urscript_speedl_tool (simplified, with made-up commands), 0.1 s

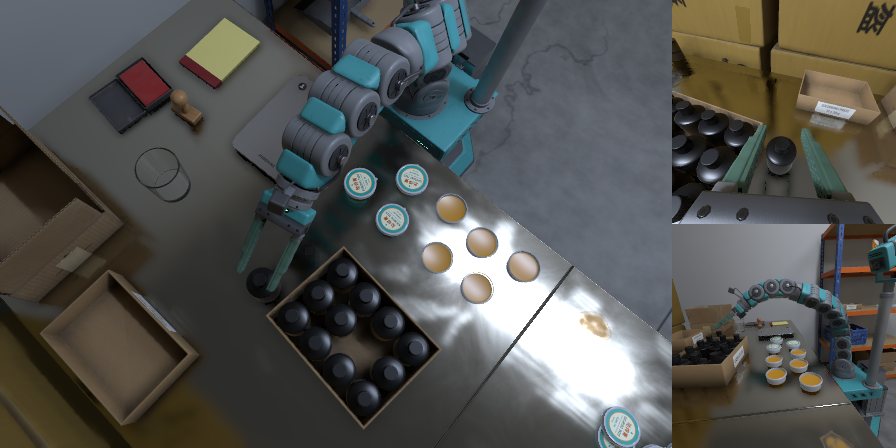R -124 740 149, -42 54 -72, -86 0 50, 50. Camera 1653, 0 95 30, 100 -1 0

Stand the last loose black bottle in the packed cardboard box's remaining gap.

speedl(in_tool([-0.061, -0.003, 0.038, 0.00, 0.00, 0.00]), a=5)
rq_move(128)
